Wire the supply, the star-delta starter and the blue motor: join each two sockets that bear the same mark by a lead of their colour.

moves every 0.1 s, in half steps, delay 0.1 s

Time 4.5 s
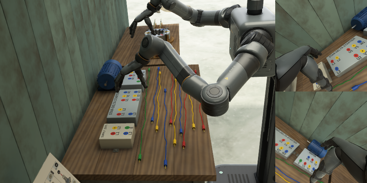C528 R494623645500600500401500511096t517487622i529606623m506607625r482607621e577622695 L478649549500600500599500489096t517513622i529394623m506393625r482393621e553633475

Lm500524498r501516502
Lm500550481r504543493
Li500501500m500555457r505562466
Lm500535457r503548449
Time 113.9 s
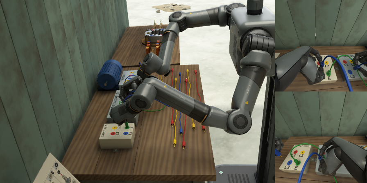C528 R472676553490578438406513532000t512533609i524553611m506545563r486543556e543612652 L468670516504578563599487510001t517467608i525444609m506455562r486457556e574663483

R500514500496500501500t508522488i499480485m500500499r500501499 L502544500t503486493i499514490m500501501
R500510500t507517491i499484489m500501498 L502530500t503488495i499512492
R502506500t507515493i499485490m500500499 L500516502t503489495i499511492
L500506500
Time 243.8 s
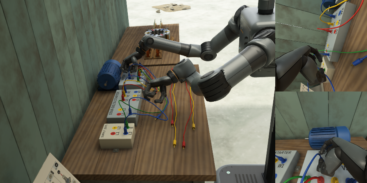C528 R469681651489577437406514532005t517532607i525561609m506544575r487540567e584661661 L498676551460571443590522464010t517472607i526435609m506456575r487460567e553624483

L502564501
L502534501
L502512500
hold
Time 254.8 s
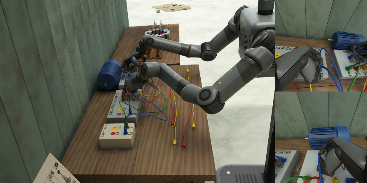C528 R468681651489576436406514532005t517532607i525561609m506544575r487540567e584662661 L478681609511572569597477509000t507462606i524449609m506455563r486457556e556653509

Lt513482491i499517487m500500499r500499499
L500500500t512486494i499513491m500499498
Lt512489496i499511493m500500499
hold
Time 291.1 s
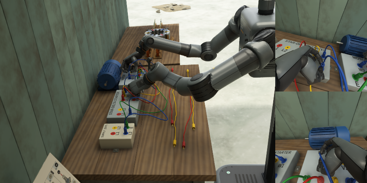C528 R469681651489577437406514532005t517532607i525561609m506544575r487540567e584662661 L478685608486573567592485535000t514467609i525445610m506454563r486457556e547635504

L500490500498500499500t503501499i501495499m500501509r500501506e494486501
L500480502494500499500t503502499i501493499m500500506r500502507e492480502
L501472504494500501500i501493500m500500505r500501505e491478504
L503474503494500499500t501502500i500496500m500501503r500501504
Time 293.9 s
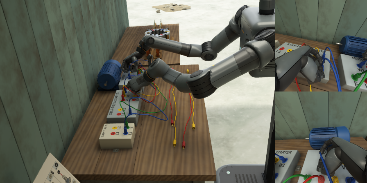C528 R469681651489577437406513532005t517532607i525561609m506544575r487540567e584662661 L478682608486576564593488536000t517464606i525446608m506456567r487460558e546632505

L500504498t500501500i500499500r500500502e497490497
L500500500t500502500
Lt500503500i500497500m500500501
Lt500503500i500497500
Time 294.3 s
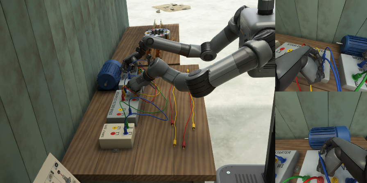C528 R468682651489576436406514532005t517532607i525561609m506544575r487540567e584662661 L478682608487577563592486536000t517464606i525446608m506456567r487460560e545631504

L500498502t500503500i500496500
L501498504t500501501i500495501m500500503r500500503
Lt500501501m500500505r500500505
L500498502m500500505r500500505
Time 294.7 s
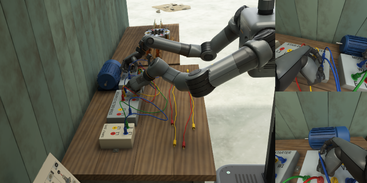C528 R469681651489577437406514532005t517532607i525561609m506544575r487540567e584662661 L478682608487577563592486536002t517468606i525441608m506456569r487460561e545631505

Lm500500504r500500504
Lt501501501
hold
Rt500497500i500503500 Lt500503500i500497500
Rt500496500i500504500 Lt500504500i500496500
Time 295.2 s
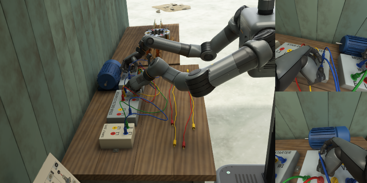C528 R468681651489577437406514532005t517532607i525561609m506544575r487540567e584662661 L478682608487577563592486536004t517469607i525439609m506457574r487460566e545631505

Lt500503500
hold
R500498502 L500498500
R500498510 L500490498
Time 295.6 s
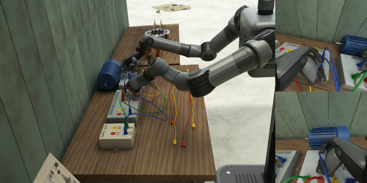C528 R468681651489577437406514532010t517528607i526565609m506544575r487540567e584662661 L478682608487577563592486536009t517472607i526436609m506457574r487460566e545631505

R503494522 L501476496
R505486538 L502456489
R506474552 L502440481e497464476
R507462558 L503432470492502500500
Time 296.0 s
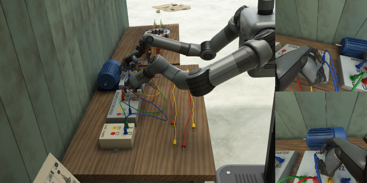C528 R469680656489577436406514532010t517528607i526565609m506544575r487540567e584660663 L478676607487577563592487536010t517472607i526435609m506457574r487460566e545628503

R509454555 L501432461482504500500
R507448548504500499500 L496448449471508501500
R509446539512500499500 L494468440464510502500
R521452530524500498500 L497484425459508501500e505452476
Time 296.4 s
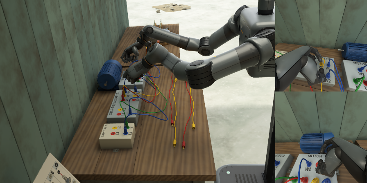C528 R471670668489577437406514533010t517528607i526565609m506544575r487540567e583656668 L478663598488584553594492534010t517472607i526435609m506457574r487460566e544617497

R536462524538500495500 L506494410457508502500e511454467
R556472522546500493500 L521498397457510502500e520460452
R576484519546500493500 L541498392457510502500e530464442
R599490518546500495500 L562496389457510502500e540462435
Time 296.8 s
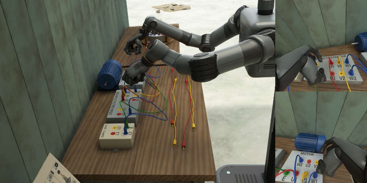C528 R479662675492591459407508536010t517528607i526565609m506544575r487540567e587654674 L480662578489596525596504529010t517472607i526435609m506457574r487460566e547608489

R619498515548500495500 L583500388457508502500e550468431
R635502514548498493500 L603502396457508502500e553474438
R636504511545498492500 L611504413459508501500e549478447
R594504507530500495500 L580504446471506501500
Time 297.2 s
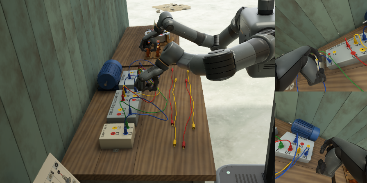C528 R504661679495600495407497536010t517528607i526565609m506544575r487540567e607659682 L497662552487599494597514519010t517472607i526435609m506456574r487460566e557601475

R546506504514500497500 L540506476485502499500
R519510504507500496500 L519508492491502498500
R515510503507500496500 L515508494494502499500
R521506501506500499500 L517506494494500499500
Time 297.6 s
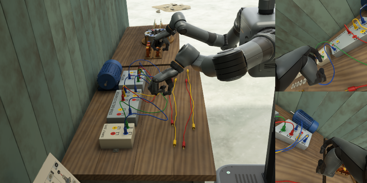C528 R518662681497599510407494536010t517528607i526565609m506544575r487540567e619660684 L509662544486597480598517514010t517472607i526435609m506456574r487460566e562599470

R525504500506500499500 L521504491494500499500
R523504501506500499500 L521506493494502499500
R521506501508500498500 L519508502494506499500e506556490
R519506502508500498500 L518506498494504501500e519610483
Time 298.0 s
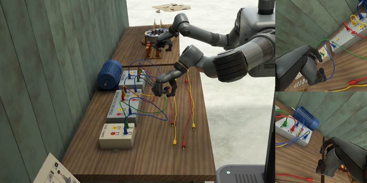C528 R523663681498599515407493535010t517528607i526565609m506544575r487540567e623660685 L513663542486596475598518512010t517472607i526435609m506456574r487460566e562600469

R520506499506500499500 L518506488494500501500e529618483
R522504499506500499500 L519506485494500501500e532608495
R523504501508500498500 L520506487494500499500e531598503
R521506503508500498500 L519504492494500499500e530584507
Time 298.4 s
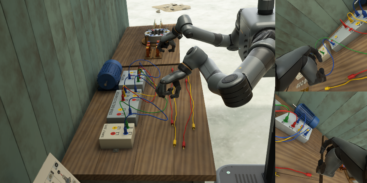C528 R527665682499598520407492535010t517528607i526565609m506544575r487540567e628660685 L517665540485595472598518509010t517472607i526435609m506456574r487460566e568623467

R527512502508500500500 L522510491490502502500e536586512
R558534501522500499500 L552534486478504503500e563620524
R593558501538500495500 L586556480467506501500e587626529
R599572502544500494500 L592570483462508503500e584592526
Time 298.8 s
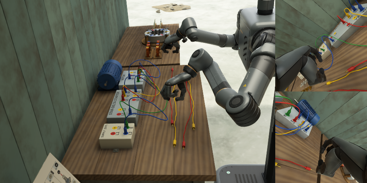C528 R535669682500595530407489534010t517528607i526565609m506544575r487540567e638659685 L523668537484592463598520506010t517472607i526435609m506456574r487460566e578645470

R587582502546500495500 L581580494458510504500e571568524
R563580504548500493500 L556576501457510502500e554554529
R542568503546500493500 L535564502459508501500e537540528
R523548501538500495500 L519546502467506501500e519524520
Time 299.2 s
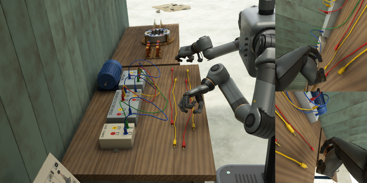C528 R554685684504579561406482529010t517528607i526565609m506544575r487540567e657653683 L541684534479576439597522494010t517472607i526435609m506456574r487460566e594662475

R510530498526500496500 L507528503480504501500e505512513
R501514498514500499500 L500514502490502500500
hold
hold
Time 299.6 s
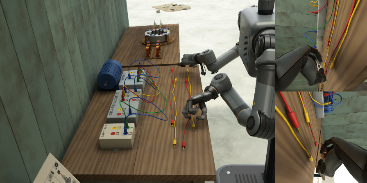C528 R557692684505564577405479524010t517528607i526565609m506544575r487540567e657654683 L543690534476564427597521487010t517472607i526435609m506456574r487460566e596665478

hold
R502504501 L500504498e508504500
R503510503 L498510499e517508502
R503518505498498499500 L498518500e526512506
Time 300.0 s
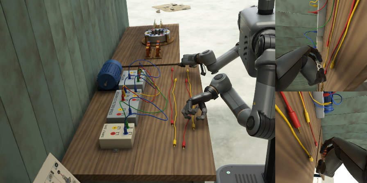C528 R558692684505564577405479524010t517528607i526565609m506544575r487540567e657654683 L543691534476564427597521487010t517472607i526435609m506456574r487460566e597666478

R503526505 L498526500e533514509
R503532503500498500500 L498532500e537516510
R500534500 L500534500e535514510
R500530500 L500530500e528512508
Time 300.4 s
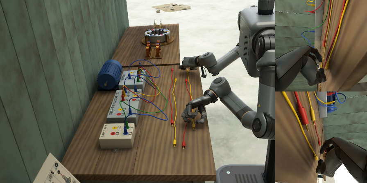C528 R558697685505565576405479523010t517528607i526565609m506544575r487540567e658654683 L542696534476564427597521487010t517472607i526435609m506456574r487460566e603669480

R500520500 L500520500e522508505
R500510500 L500512500
hold
Rt501500501
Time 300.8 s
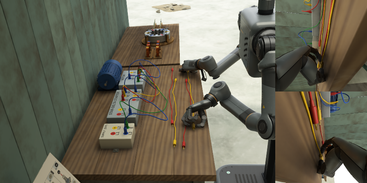C528 R558702685504564576405479523010t516528607i526565609m506544575r487540567e657655682 L542701534476564427597521487009t517472607i526435609m506456574r487460566e608671482

hold
Rt502502501i500497500 Lt501498500i500502500
R500502502t501504500i499495500 L500500500t501496500i500505500e508502500
R500500502 L500496500e513504503
R500500502t501503500i500495500 Li499505500e509502502
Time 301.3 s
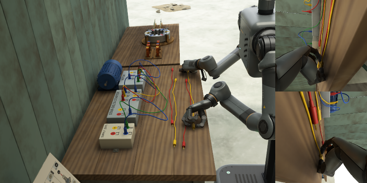C528 R558701685504565576405479523007t517530607i525562609m506544575r487540567e657655682 L542700534476564427597521487006t517469607i525438609m506456574r487460566e609671482

Ri499495500 Lt500498500i500505500
R502500500t500501500i499495500 Li500505500e509502502
Rt500502500i499495500 Lt500498500i500500501
Rt500499500i500499500 Lt500499499i500502498
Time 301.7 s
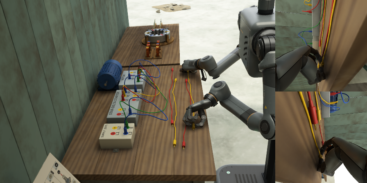C528 R558701685504565576405479523002t517532608i525557609m506544575r487540567e657655682 L542700534476564427597521487001t517467607i525443609m506456574r487460566e611672483

Rt501502499i500497498m500500499r500500499 Lt501496498i500505497m500500497r500500498e507502503
Rt501506497i499495496m500500497r500500497 Lt501494497i499508495r500500497
Rt501508496i499493495 Lm500500497
Rt501506498i500495497m500500497r500500497 Lt501492497i499508497m500500497r500500497
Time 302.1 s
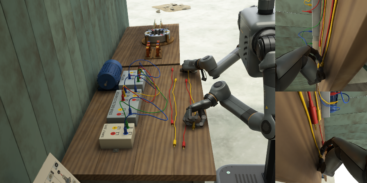C528 R558701685504565576405479523001t517533607i525557608m506544573r487540565e657655682 L542700534476564427597521487001t517467607i525444608m506456572r487460564e612672483

R500498500t501507498i499493497m500500497r500500497 L500498500502500500500t502489495i499510495m500500497r500500497
R500492500t502510496i499490495m500500497r500500497 L500490500t504481490i499517489m500500497e507502503
R500480502496500501500i499489494m500500497r500500497 L498478500504500499500t505477486i499520484m500500497r500500497e518506506
R497462503488500501500t502511495i499488493m500500497r500500497 L497460503510498500500t505476486i498521484m500500497e532512515
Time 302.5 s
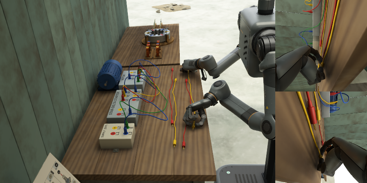C528 R558700685505565576405480523000t516534607i525557609m506544569r487540561e657654682 L542699534477565428597521487000t516467607i525444609m506456568r487460561e612672483

R490446500482500502500m500500497 L493440506518496500500t505475486i498522484m500500497r500499497e537516526
R482428500474500504500m500500497r500501498 L486418511526496498500t505479488i498519487m500500497e531524546
R473414498468502503500m500500497 L476402520532496497500t505484491i499515490m500500497r500499497e525534582
R460404497468502503500t503512495i499487492m500501498r500501499 L467392526532494497500t505487493i499513491m500499498r500499498e509542625
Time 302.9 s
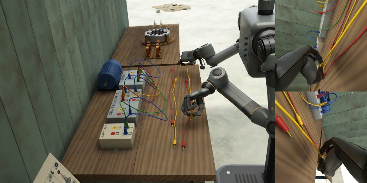C528 R555687685503577564405482527000t516534607i525556609m506544565r487541558e659651684 L540684536479577439598521493000t515466608i525444610m506456565r487459558e619676490

R448398498466500504500t504515493i499485490r500501499 L460386532532494497500t505488494i499512492e462534638
R437400496466500504500t504514494i499486491m500501499 L450388540533494499500r500498499e409518630
R428406492466500504500t503511495i499488493r500501499 L441394549534494498500e381496624
R417422488466500502500r500501499 L435412556534494496500r500499500e370474594
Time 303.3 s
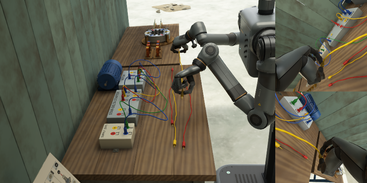C528 R543666683501591542406486531000t516534607i525556609m506545564r487542557e647654687 L531660545484590460598519503000t516467608i525444610m506455563r486457556e611683518

R407438487466500502500r500501499 L429428564534494496500e379460571
R400454486466500504500 L422448570534494498500t504486493i499513492e405456559
R396470487466500506500t504514494i499486491 L420468572534494498500t504484491i499515490e425458540
R394486488466500506500t504516492i499484489 L421484574534494498500t505482489i499517488e430462510
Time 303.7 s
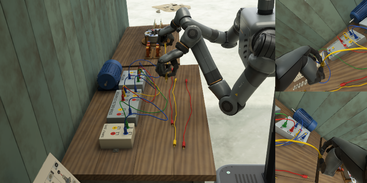C528 R522654680499598517406493534000t516534607i525556610m506545563r486543556e621656688 L515646560489598484598513511000t516467608i525444610m506455563r486457556e586675536

R394496486464500506500t505518491i499482487 L419496574535494500500t505479488i498519486e433466487
R396500485464500506500t505521489i499480485 L418502570535494500500t506477486i499521484e440466481
R396502487466500506500t505523487i498478483 L419502568536494498500t506475484i498522482e447466484
R405504489466500506500t506524486i499478482 L428502562536494498500e454468480
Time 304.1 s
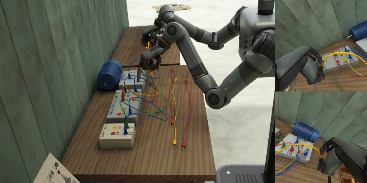C528 R499652676496599491406500535000t516534607i525556610m506545563r486543556e600655683 L497645578492599509598507518000t516466608i525444610m506455563r486457556e571666537

R416506491466500506500i498477481 L435504556536492498500e461472474
R426512493466502506500 L443508548537492500500e472478476
R435520495466502506500 L450514540537494500500e482488474
R448532498466502506500 L458530532536494498500e494500466
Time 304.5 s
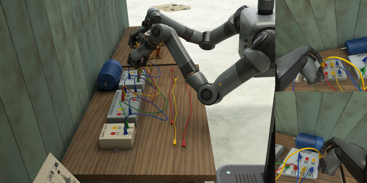C528 R480653673494593465406506534000t515534608i525556610m506545563r486543556e587651677 L484645591493593535597498524000t515466608i525444610m506455563r486457556e562659533

R459546499466502504500 L467548524534494498500e505510460
R469560501468502503500 L475568516534494498500e517522451
R480566503472502504500 L483584508531494499500e527528449
R490568500480502503500 L492596502522494499500e536534463
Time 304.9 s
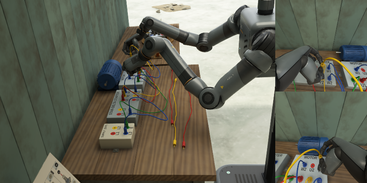C528 R472663672491581443406513532000t515534608i525556610m506545563r486543556e582652672 L477655598494582557596490526000t515466608i525444610m506455563r486457556e562661526

R498562500488502503500 L500596498514496499500e540534478
R502554501494500501500 L501582498t508477486i499521484
R502540501t506519489i498480484 L502562500t508481489i499518487m500499499r500500499
R500526500t506515492i499484488m500501498r500501499 L502544500t507486492i499514491r500499499e512508489
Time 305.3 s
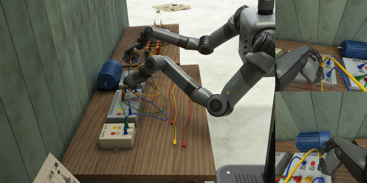C528 R471676672490576436406514531000t515534608i525556610m506545563r486543556e583655669 L476674598493577564595486527000t515466608i525444610m506455563r486457556e569667520

R500516500t505511495i499487491 L501526498t503487493i499513492r500500499e503502485
R500506500m500500499 Le500500490
Ri499488491m500499501 L500504500502500500500m500500501r500500501
L500500500
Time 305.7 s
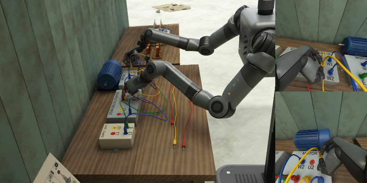C528 R471679672490576436406514531001t517534608i525556610m506546562r486544555e583656669 L476679598493577564595487527001t516466608i525444610m506454562r486457555e570668518

hold
Ri499488492r500499501
hold
hold
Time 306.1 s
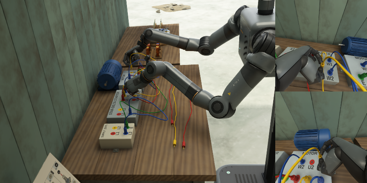C528 R471679672490576436406514532001t517533608i525556610m506545563r486543556e583656669 L476679598493576564595486527000t515466608i525444610m506454563r486456556e570668518

hold
R500506500500500502500 L501504498496500501500
R498510500499500502500 L501508496490500502500
R498510499499500502500 L501512496488500501500
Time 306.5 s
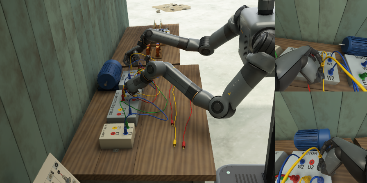C528 R471680672489576436406513532001t517533608i525556610m506545563r486543556e584656668 L476679597492578562595488527000t515466608i525444610m506454563r486456556e570668518

R498508499499500502500 L501512496488500501500
R500508500
R500508500
R500508500
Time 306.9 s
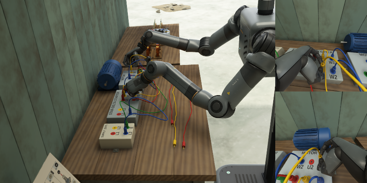C528 R470681672488575435406512531001t517533608i525556610m506545563r486543556e584657668 L476681597492582557595490528001t515466608i525444610m506454563r486456556e569667518

R500508500
hold
hold
hold
L500500500508500498500
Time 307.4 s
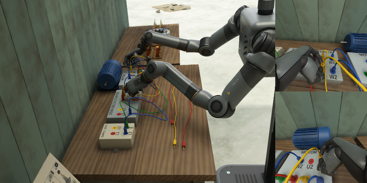C528 R470683672488575435406512531001t517533608i525556610m506545563r486543556e584657668 L476681597492582557595490528001t515466608i525444610m506454563r486456556e569667518

L500500500514500497500
L500498500518500496500
L500498502517500494500
L500500502511500495500
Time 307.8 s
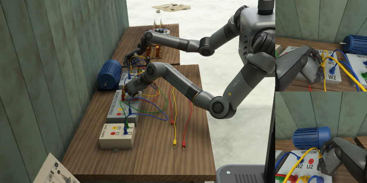C528 R470683672488575435406512531001t517533608i525556610m506545563r486543556e584657668 L476681597493576564595486527000t515466608i525444610m506454563r486456556e571668518

L500502502508500498500
L500504500
L500506500
L500510500
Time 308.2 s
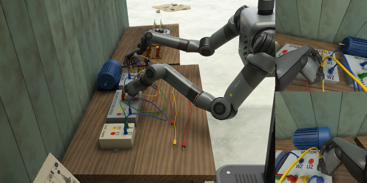C528 R470683672488575435406512531001t517533608i525556610m506545563r486543556e584657668 L476681598495572569595482526000t515466608i525444610m506454563r486456556e572669518

L500510500
hold
Lt504485493i499514491r500501500
L500504500t504483491i499516489
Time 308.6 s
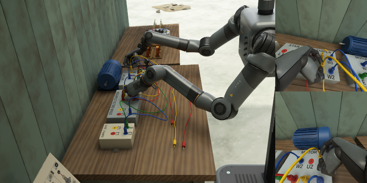C528 R470683672488575435406512531001t517533608i525556610m506545563r486543556e584657668 L476682598495572569595482526001t515466608i525444610m506454563r486456556e572669518

Lt505481490i499518488
Lt505478488i498520486
Lt506476486i498522483
Lt506474484i498524481
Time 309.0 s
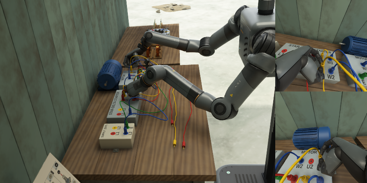C528 R470683672488575435406512531001t517533608i525556610m506545563r486543556e584657668 L476682598495572569595482526000t515466608i525444610m506454563r486457556e572669518

hold
L500506500
L500508500
hold
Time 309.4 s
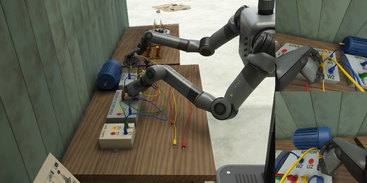C528 R471683672488575435406512531001t517533608i525556610m506545563r486543556e584657668 L476682598495572569595482526000t515466608i525445610m506454563r486457556e572669518

hold
hold
L500502500
L500494500
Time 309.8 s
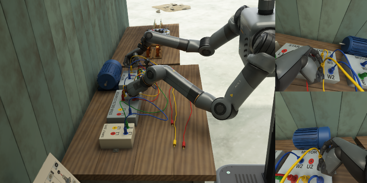C528 R471683672488575435406512531001t517533608i525556610m506545563r486543556e584657668 L476682598495572569595482526000t515466608i525445610m506454563r486457556e572669518

L500494498
Lt507477487i499522484
L501500496t506481490i499518488m500500499r500499499
L501502498t505485493i499514491
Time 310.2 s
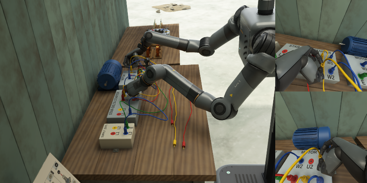C528 R470683672488575435406512531001t517533608i525556610m506545563r486543556e584657668 L476681597495572569595482526000t514466609i525445611m506454563r486457556e572669518

L500506498
L500510500
hold
hold
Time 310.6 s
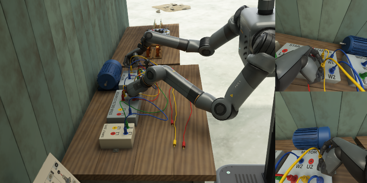C528 R470683672488575435406512531001t517533608i525556610m506545563r486543556e584657668 L476682597495572569595482526000t514466609i525445611m506454562r486456555e573670518

Lm500500501r500501501
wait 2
R500504500 L500504500
R500508500 L498508500
R500512498 L498510500
